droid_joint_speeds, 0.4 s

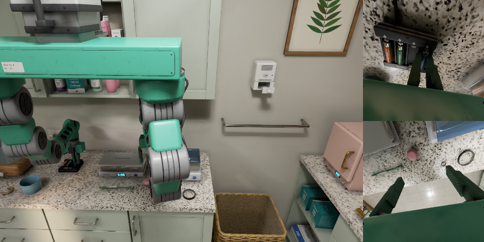R joints -16 -37 50 97 125 141 141, 330 -141 981, 0 0 -100, 0 -100 0, 104. L joints 13 16 14 54 143 110 133, 495 354 825, -10 0 -100, 2 -100 -1, 12. Torso joints 588. Base. Camera -618 -317 1668, 90 3 -44, 3 -100 0

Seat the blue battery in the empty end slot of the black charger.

[0.00, 0.00, 0.00, 0.00, 0.00, 0.00, 0.00, 0.00, 0.02, -0.16, 0.02, 0.19, 0.13, -0.18, 0.07, 1.00, 0.000, 0.000, 0.000, 0.000]
